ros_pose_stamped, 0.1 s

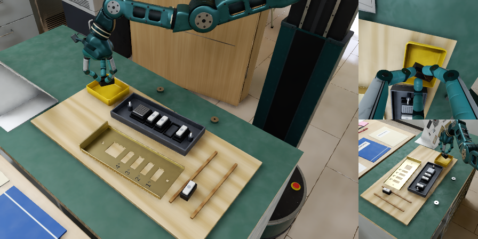R 499 -480 937, 0 0 -100, -95 32 0, 17, tips 0 -14 150, 16 9 153, -16 9 153. Base. Camera 1028 234 1591, -58 -42 -70, -62 78 4
pose: {position: {x: 0.4988, y: -0.4803, z: 0.9369}, orientation: {x: -0.583, y: 0.812, z: -0.002, w: 0.000}}
gripper: {position: 0.0171}
thumb: {thumb_x: 0.0000, thumb_y: -0.0142, thumb_z: 0.1505}
index: {index_x: 0.0158, index_y: 0.0091, index_z: 0.1525}
middle: {middle_x: -0.0156, middle_y: 0.0090, middle_z: 0.1528}
base: {forward: 0.0000, left: 0.0000, turn_left: 0.000}

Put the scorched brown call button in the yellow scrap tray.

pose: {position: {x: 0.4994, y: -0.4786, z: 0.9312}, orientation: {x: -0.584, y: 0.812, z: -0.002, w: 0.000}}
gripper: {position: 0.0026}
thumb: {thumb_x: 0.0000, thumb_y: -0.0117, thumb_z: 0.1493}
index: {index_x: 0.0078, index_y: 0.0041, index_z: 0.1485}
middle: {middle_x: -0.0068, middle_y: 0.0041, middle_z: 0.1486}
